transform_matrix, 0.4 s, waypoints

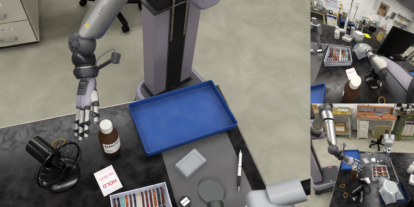R 339 -554 187, 41 26 -87, 53 -85 -1, 26, tips 47 87 62, 22 121 81, 3 129 86, -15 122 82. Camera 782 -684 880, -48 32 -82, 55 84 1
matrix: 0.741 0.530 0.412 0.339 0.461 -0.848 0.263 -0.554 0.489 -0.005 -0.872 0.187; gripper: 0.026; thumb: 0.047 0.087 0.062; index: 0.022 0.121 0.081; middle: 0.003 0.129 0.086; ring: -0.015 0.122 0.082

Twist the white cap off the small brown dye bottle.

matrix: 0.741 0.531 0.412 0.339 0.461 -0.847 0.263 -0.554 0.489 -0.005 -0.872 0.187; gripper: 0.045; thumb: 0.065 0.047 0.088; index: 0.021 0.105 0.097; middle: 0.004 0.115 0.098; ring: -0.013 0.081 0.101
